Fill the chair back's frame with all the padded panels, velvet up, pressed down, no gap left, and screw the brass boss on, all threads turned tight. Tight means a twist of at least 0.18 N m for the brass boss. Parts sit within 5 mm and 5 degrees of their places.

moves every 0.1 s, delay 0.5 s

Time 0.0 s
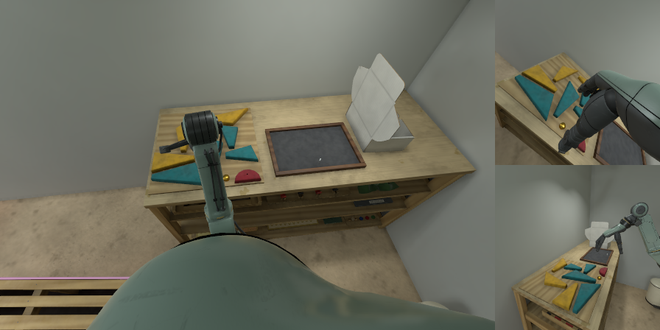C554 R461643366500600500474500596115t519487648i527625649m505626650r484626645e486655289

hold
B500500497
B500500488
B500500476
B500500465
R502500501 B500500456
B500500448
R501500500 B500500443
B500500441
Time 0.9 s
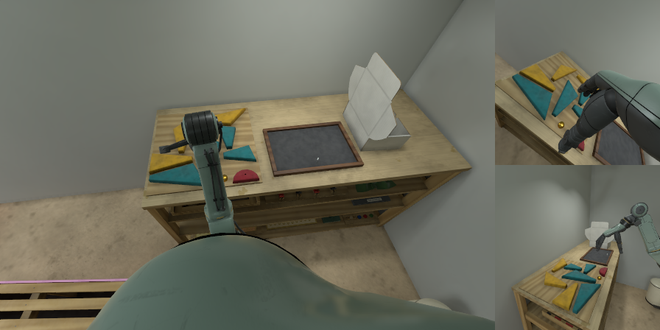C554 R461643366500600500474500596115t519487648i527625649m505626650r484626645e485655289

B500500441
B500500443
B500500446
B500500453
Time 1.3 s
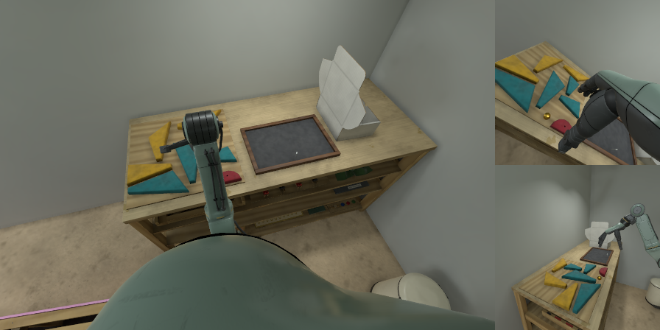C554 R461643367500600500474500596115t519487648i527625649m505626650r484626645e484655289

B500500461
B500500471
B500500483
R498500499 B501500494
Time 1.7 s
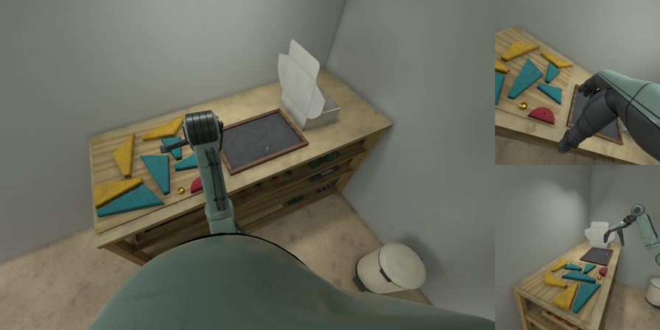C554 R461643367500600500474500596115t519487648i527625649m505626650r484626645e486655289

B508500499
B521500501
B534500501
B543500500
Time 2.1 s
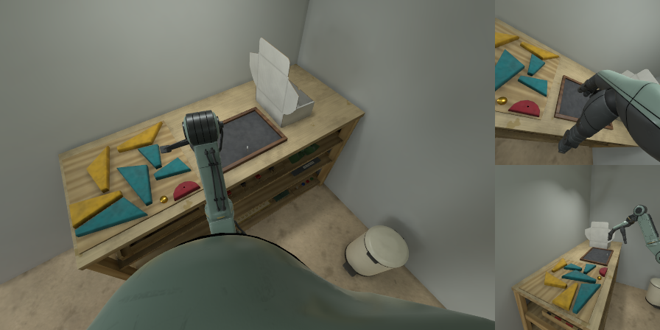C554 R461643367500600500474500596115t519487648i527625649m505626650r484626645e486655289

R499502505 B549500500
B552500500
B550500500
B543500500
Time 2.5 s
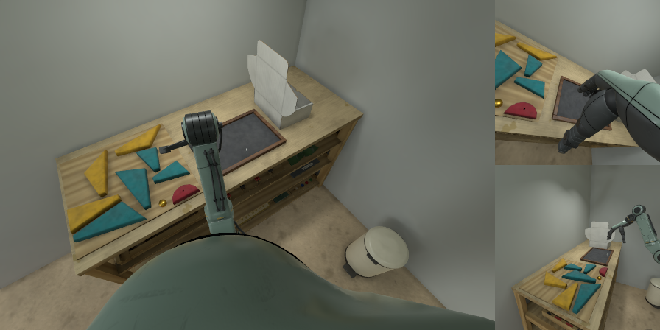C554 R461643367500600501474499596115t519487648i527625649m505626650r484626645e485655291

B534500500
B522500500
B509500500
hold
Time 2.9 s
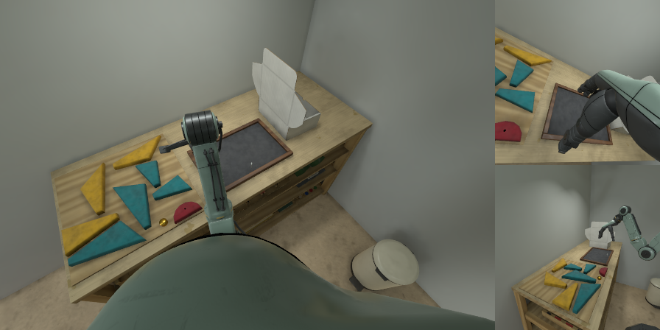C554 R461643366500600500474500596115t519487648i527625649m505626650r484626645e486655289

hold
hold
hold
hold
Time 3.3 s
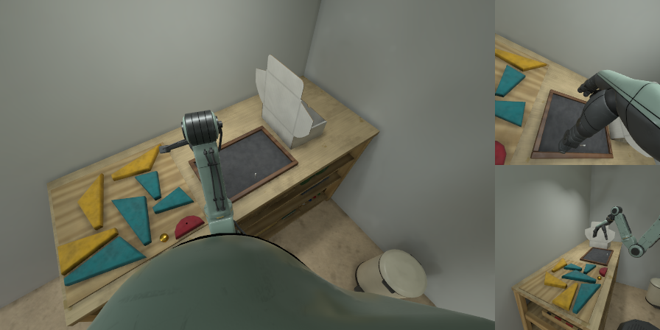C555 R461644366500600499474501596115t519487648i527625649m505626650r484626645e486655288

hold
hold
hold
Ri499500500m500492500r500498500
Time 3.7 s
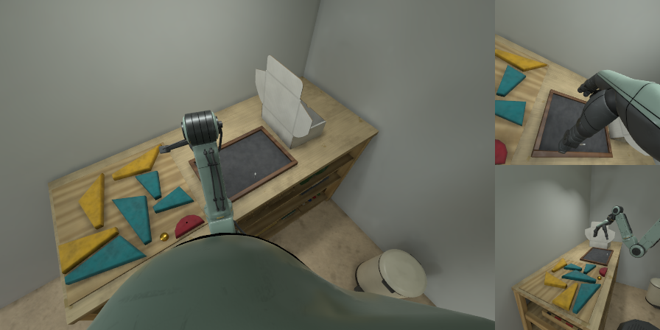C554 R461643366500600500474500596115t519487648i527625649m505626650r484626645e486655289

Ri496500500m500469494r500477500
Ri494500499m501441472r501439484
Ri494500499m502440447r502428448
Rm502464454r502453439
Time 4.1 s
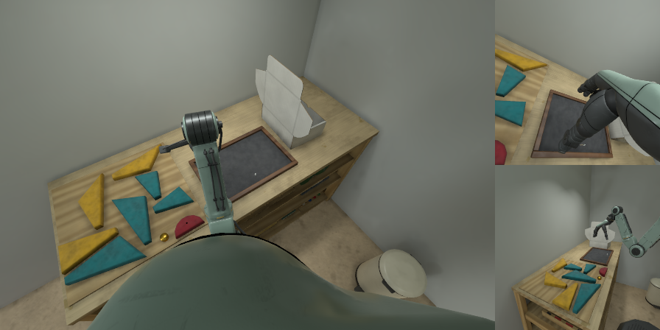C554 R461643367500600500474500596115t519487648i527625649m505626650r484626645e486655290

Rr502486455
Rm501497492r501498486
Rm501499494r501500495
hold
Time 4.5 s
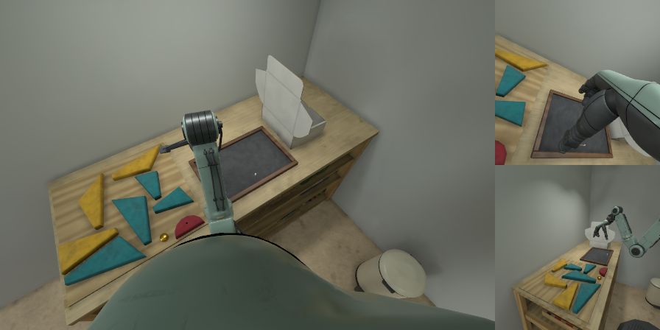C554 R461643366500600500474500596085t519487647i521625648m507558608r485552610e486655289

Rt500501501i500492502m500500497
R499503497500499499500t500505501i500489502
R496508494501499498500t500508501i500487501
R493515489501498497500t500510501i500489500
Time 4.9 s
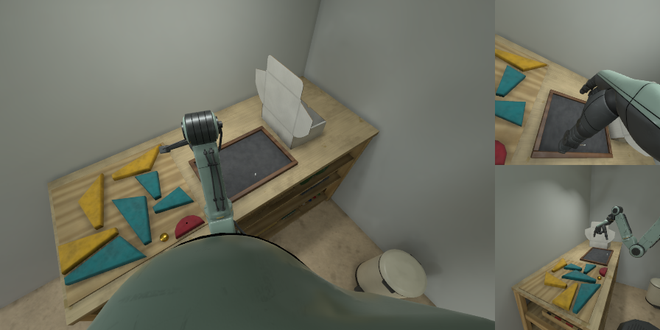C554 R461643366500600500474500596083t519487647i520625648m508552593r487547582e486655289

R490522482501496495500t500510501i500490500
R486530476502495493500t500507499i500495500
R482537471503494491500t500506499i500495500
R481540468504493491500t500507499
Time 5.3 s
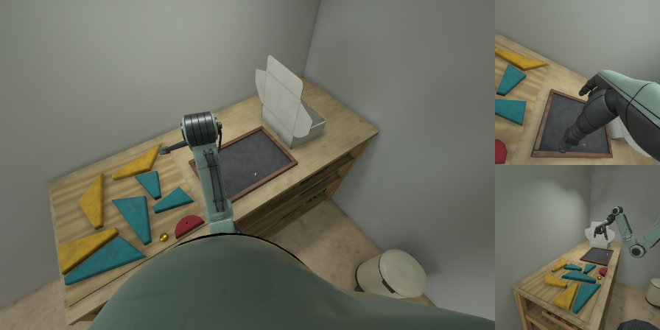C554 R460645365501600501473500596073t520491648i520613650m508552590r487548580e485656287

R481541467504492491500t500501500i500499500
R481542467504492491500t500507500i500490500m500500498r500500498
R481542467504493491500t500501500i500499500m500501500r499500500
R482541468504493492500t500504500m500500501
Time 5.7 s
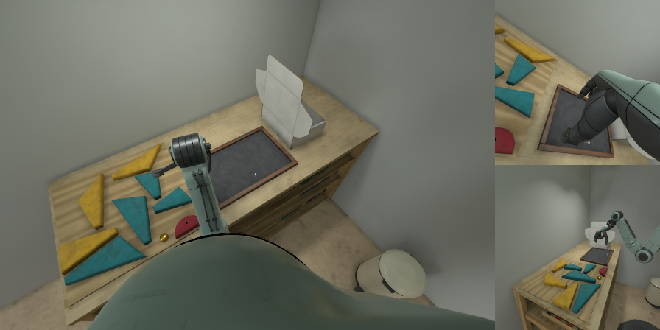C554 R454660354514599505465500593055t520504649i520603650m508552590r487548580e486662271

R482540469505493492500t500502500m500500501r500500501
R485536473504494493500
R488530478503495495500
R492522486502497497500
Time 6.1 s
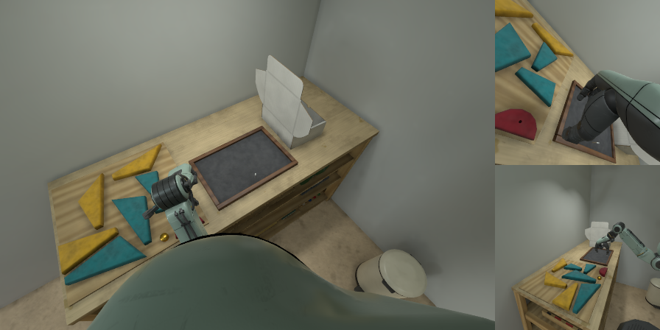C554 R447676341525596512455500590047t520509649i520597650m508552589r487548579e493665251

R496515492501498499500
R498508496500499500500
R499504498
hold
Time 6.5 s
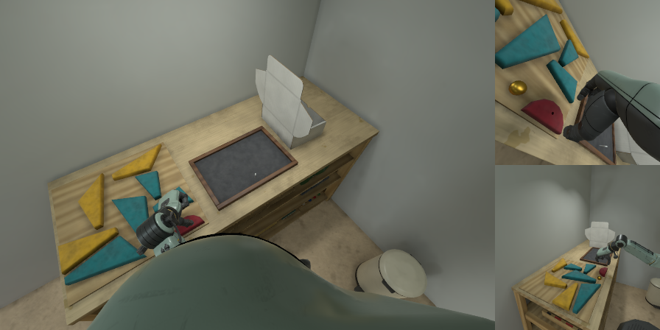C554 R440691330534591521447500585047t520511649i520601650m508552590r487548580e502665241

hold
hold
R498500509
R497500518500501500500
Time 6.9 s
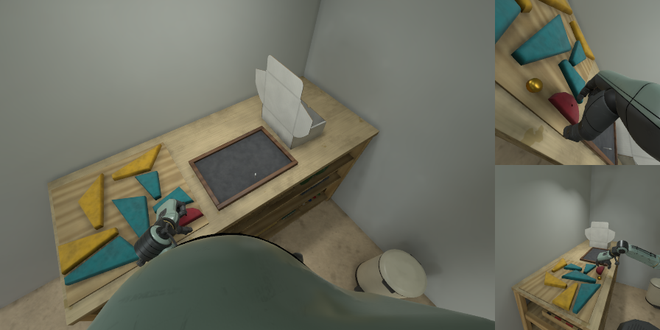C554 R439696327536591523446500584047t520511649i520601650m508552590r487548580e504665240

R496500520500502500500
R496501517
R497500512500501500500
R500500506
R500500502
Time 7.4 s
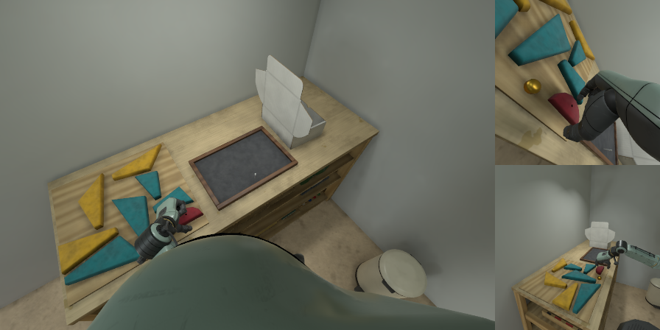C554 R438696333536591522447500585047t520511649i520601650m508552590r487548580e501665242

hold
hold
R500505500
R500511500
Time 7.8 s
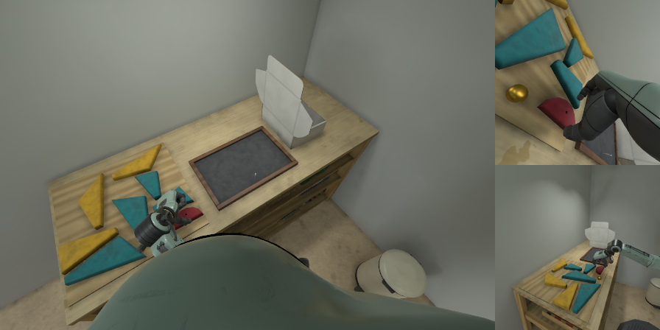C554 R437696337536591521448500586047t520511649i520601650m508552590r487548580e497665245

R501514501
R500515500
R500515500
R500512500t500502500i500498500
R500509500t500505500i500495500
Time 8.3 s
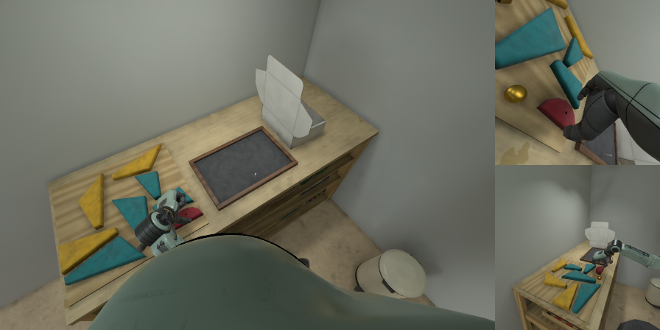C554 R437699337536591522448500585047t520511649i520601650m508552590r487548580e498665244

R500505499
Rt500505500i500495500
R500501500t500504500i500495500
Rt500504500i500495500
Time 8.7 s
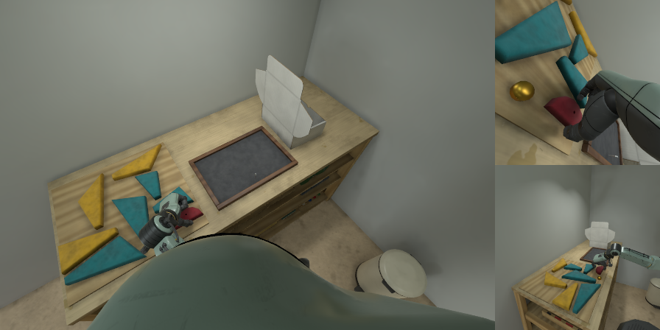C554 R437704337536591522448500586047t520511649i520601650m508552590r487548580e498665244

Rt500504500i500495500
Rt500502500i500498500
Rt500507499i500494499m500500497r500501498
R500498500t501512499i501489499m500499496r500500496
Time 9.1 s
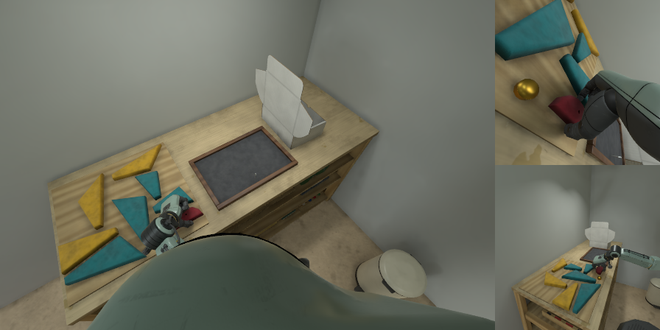C554 R437706337536591522448500585038t520517649i520594650m508552590r487548580e499665243

R500492500t501512498i501488498m500500496
R500485500t501513498i502486498m500500496r500500496
R501477501t501513498m500500496r500500497
R501472504i501487498m500500496r500500497
R503475511m500500496r500501497
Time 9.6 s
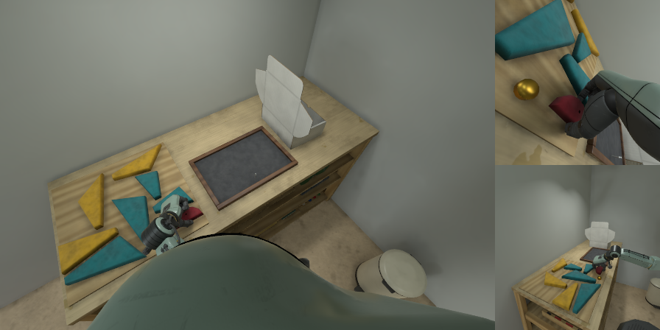C554 R437706337536591522448500585035t519518649i520592650m508552588r487549579e499665243

R507482520
R513492531m500500496r500501497
R518497541
R524500546m500501497r500501497
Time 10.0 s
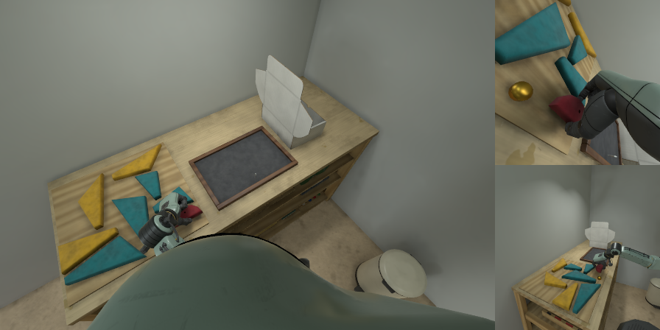C554 R438698337536591522448500585034t520519649i520591650m508552583r487548574e497665245

R530500549501499500500
R537500548
R542500543t500514498m500501499r500501499
R547500537
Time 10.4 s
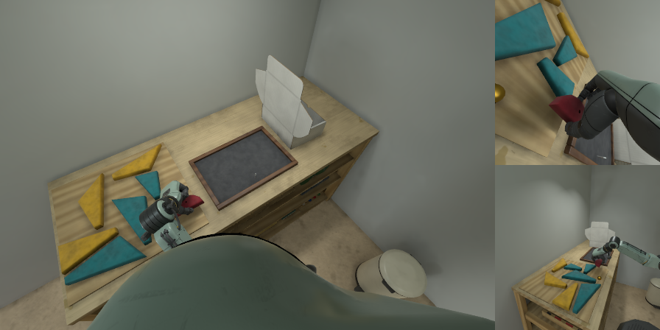C554 R442692348536591521448500585034t520519649i519591650m508552578r487550570e492665251

R551499531501499499500
R555500524
R557500518501499500500
R558500511
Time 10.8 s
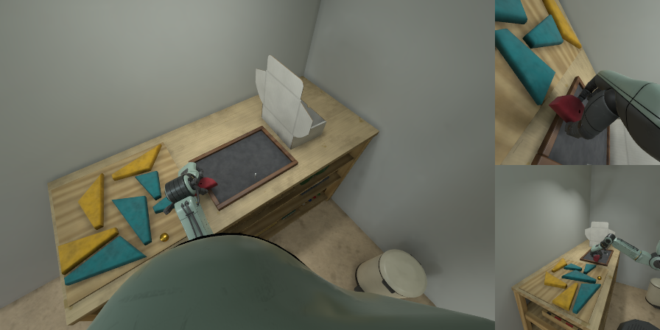C554 R456692369536591522447500585034t520519649i519591650m508553576r487551568e490664260

R556500506
R548501502
R538503499
R524504498500500499500
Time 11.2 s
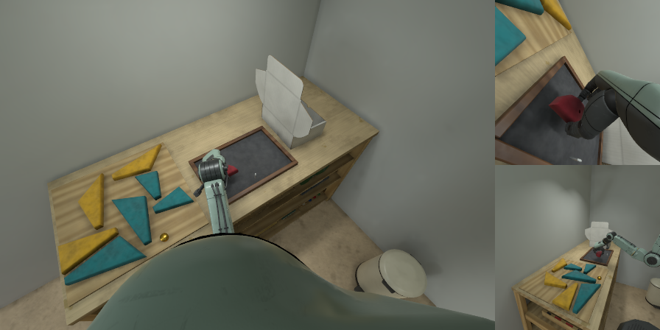C554 R483692383535591523446500584035t520519648i519591650m508554575r487551567e494663265

R513504499
R506503499
R503502499
hold
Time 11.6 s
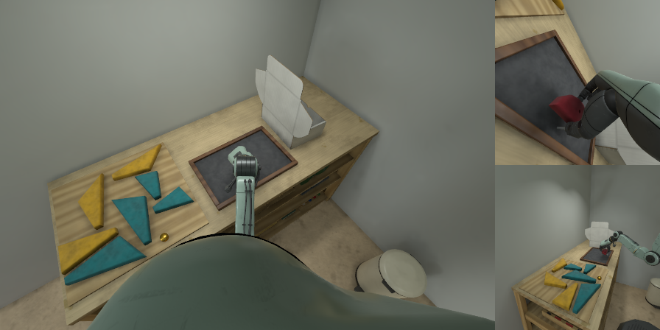C554 R504693384535591523446499584035t520519648i519591650m508554575r487551567e498663266

R500500500
hold
hold
hold
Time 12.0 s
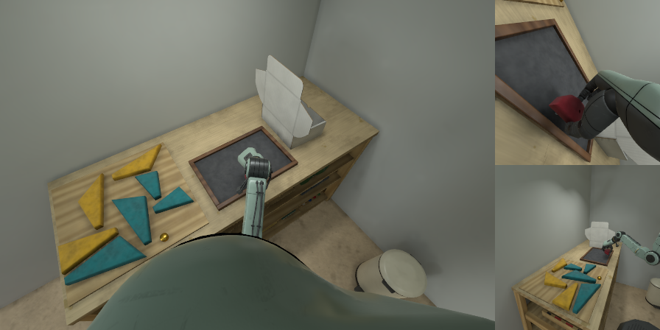C554 R508694384535591523446500584035t520519648i519591650m508554575r487551567e499664265

R500502501500499500500t499513498i502486498
R500504501500498500500
R500504500
R500504500
R500505500
R500505499
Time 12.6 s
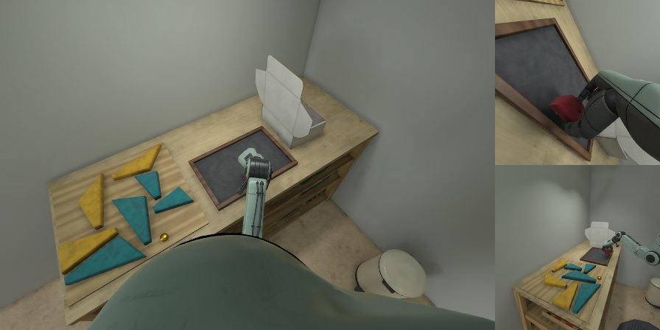C554 R508695384535591524445500583035t519519648i519591650m508554575r487551567e499663265

R500505499
R500503500t502514498
hold
hold
